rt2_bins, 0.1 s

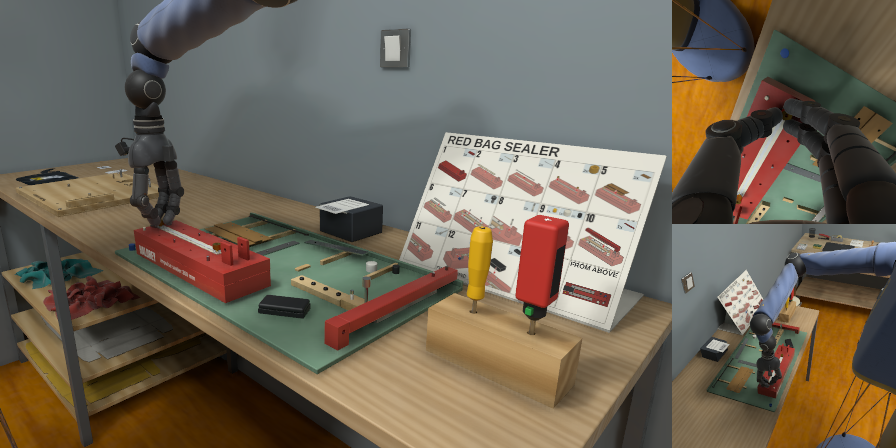R 532 153 97, -1 0 -100, 82 57 -1, 1, tips 0 -14 177, 15 9 177, -15 10 178. Camera 260 -917 406, 54 79 -30, 82 -57 0

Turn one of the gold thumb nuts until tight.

0 128 128 128 128 128 127 235 128 126 128 128 130 128 128 130 128
